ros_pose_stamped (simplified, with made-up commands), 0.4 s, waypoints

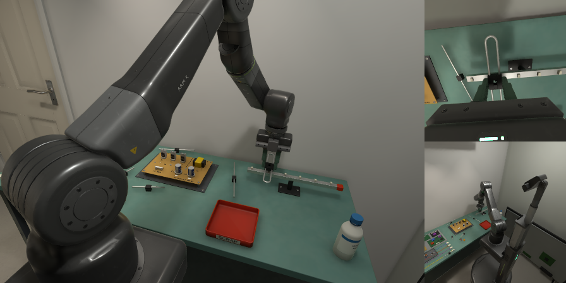R 602 -254 89, 0 0 -100, 0 -100 0, 29. Base. Camera -127 -263 549, 84 26 -47, 30 -95 3
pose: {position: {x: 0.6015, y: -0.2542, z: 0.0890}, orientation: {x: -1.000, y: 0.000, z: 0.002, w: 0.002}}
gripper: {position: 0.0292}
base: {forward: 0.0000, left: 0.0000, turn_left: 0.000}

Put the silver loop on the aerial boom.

pose: {position: {x: 0.6014, y: -0.2549, z: 0.0745}, orientation: {x: -1.000, y: 0.000, z: 0.001, w: 0.002}}
gripper: {position: 0.0000}
